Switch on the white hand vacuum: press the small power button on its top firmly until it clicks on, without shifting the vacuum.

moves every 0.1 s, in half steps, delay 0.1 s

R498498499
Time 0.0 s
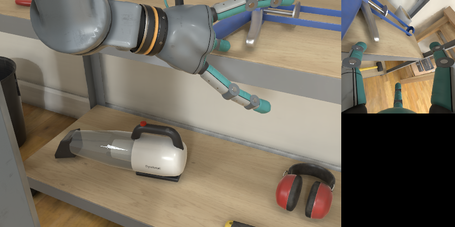C533 R525561384588533534543473414142t500418647i571541647m429541647e451464356

Rt500508503i497498502m503498502
Rt500537510i482492507m517490507
R499498502t500569507i462482510m536479510
Rt500592490i451476507m547472508
Rt500581476i455477502m542475503
Rt500548478i472485499
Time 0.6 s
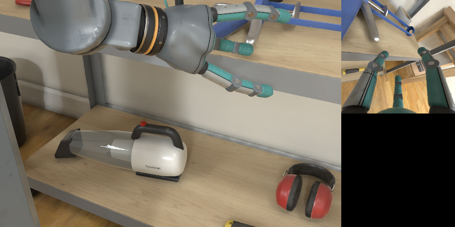C533 R525561384588533534543473414040t500497652i533523657m464520657e451464356

Ri494497500m510494499
Rt500505496i498499499m500500499
Rt500496502i496496492m508495491
Rt500483510i491492474m506497474
Rt500477512i499495459m501500458
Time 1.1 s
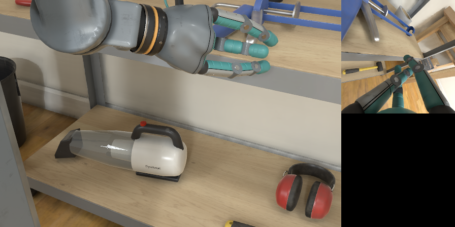C533 R525561384588533534543473414023t500528635i512511652m487507652e451464356

Rt500479509i506500463m496503463
Rt500483508i506504474m495505477
Rt500489505i499502486m499503487
Rt500493502i503502497m497502495
Ri502501498
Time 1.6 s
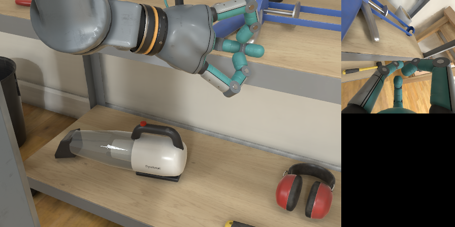C533 R525561384588533534543473414010t500505645i515508610m485508610e451464356

R493506501501500503500
R484516505505500507500
R468538515513502515500
R449562526520502523500
R432582534524504532500
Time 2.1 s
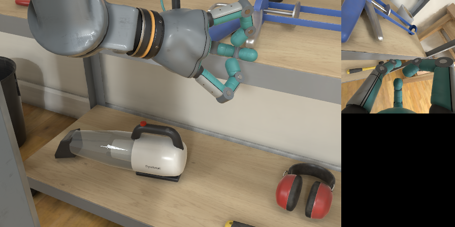C533 R522566386586537535544480412009t500500647i517509608m483509608e452467358

R424592536525504535500
R422596537524506537500
R421596539523506536500
R420596541521504535500
R420596541519504534500
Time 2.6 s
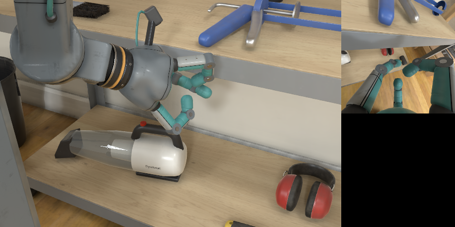C533 R503589395575552541541511410009t500500647i517509608m483509608e457478371

R422596544517502533500
R423594547515502532500
R425592552515502529500
R427590558514500527500
R430590566515498523500
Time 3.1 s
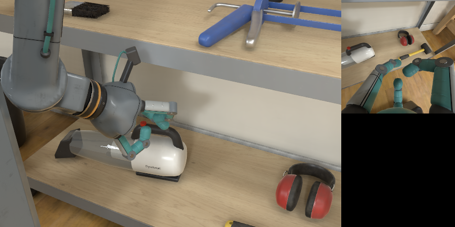C533 R488609405564562546535530411009t500500647i517509608m483509608e458494386

R431586573516498521500
R437580583518496518500
R442574590519496516500
R450568598521494512500
R456560608524494510500
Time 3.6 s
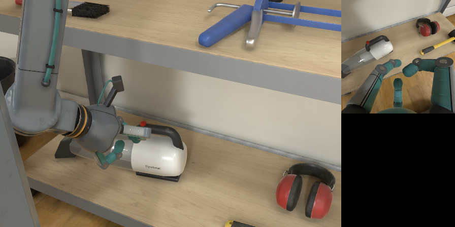C533 R473629426553563557531548418009t500500647i517509608m483509608e451513403

R464550614528494507500
R472542620530496506500
R479534619531496504500
R484528615531496504500
R490518593528496502500
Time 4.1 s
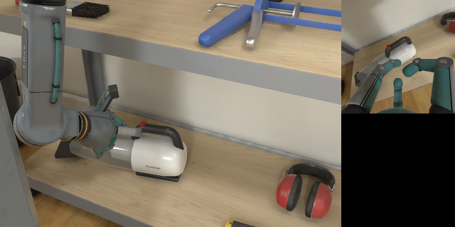C533 R467639453548551571531566432009t500500647i517509608m483509608e441528414

R496510567520498501500
R498502539512498499500
hold
R499498506
R499498502502500501500
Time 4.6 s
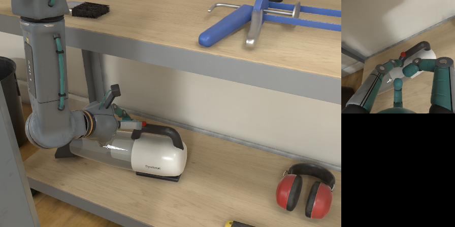C533 R467640462547544576532572438009t500500647i517509608m483509608e438534416

hold
hold
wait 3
R501496498
hold
hold
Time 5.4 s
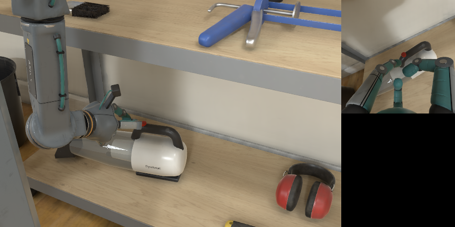C533 R467640462547544577532572439009t500500647i517509608m483509608e439534416

hold
R507496508
R518496518
R534500530
R544506537
R540518533
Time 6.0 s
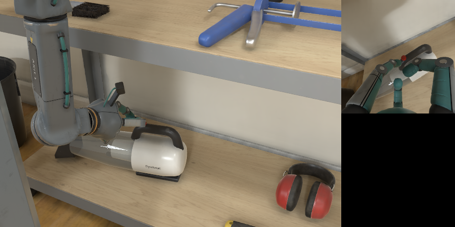C533 R471640465547544577532573439009t500500647i517509608m483509608e440534415

R527528522
R513530509
R504526502
R499522497
R497518496
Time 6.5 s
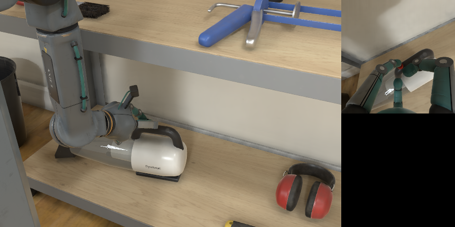C533 R476646469547544577532572439009t500500647i517509608m483509608e442540414

hold
hold
hold
R499496502t500503499
R500484504t500504499
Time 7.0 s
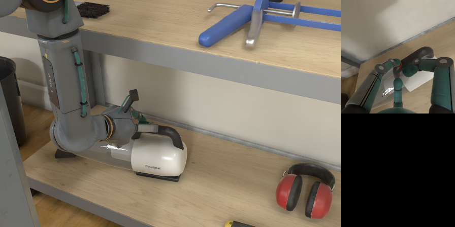C533 R476647469547543577532573439011t500498648i517509608m483509608e442541414

R500468504t500504498
R498456499t500503499
R491454487t500500499
R482464469t500499500
R466474443
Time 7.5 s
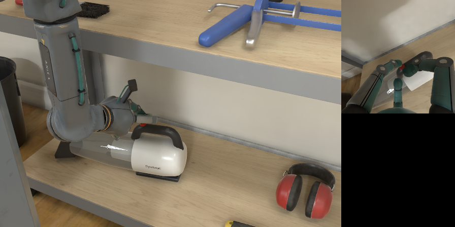C533 R474639467547544576532572439010t500501646i517509608m483509608e442533414

R454480422t500499501
R448488414
R452492421
R467496441498500499500
R479498461496498498500
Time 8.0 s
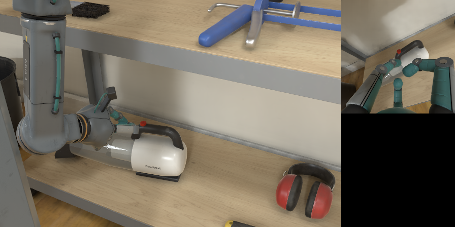C533 R464637451547545576532572438009t500500647i517509608m483509608e442531414

R490500479
hold
hold
hold
hold
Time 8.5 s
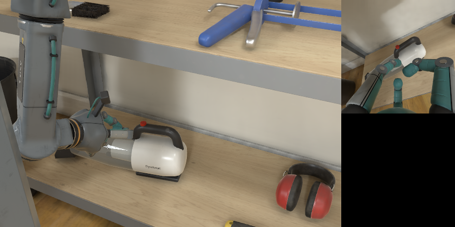C533 R463637448547545576533571438009t500500647i517509608m483509608e442531414

hold
hold
hold
hold
hold
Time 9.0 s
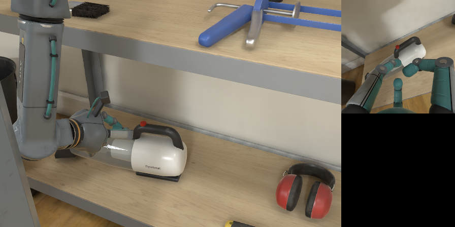C533 R463637448547545576533571438009t500500647i517509608m483509608e442531414

done
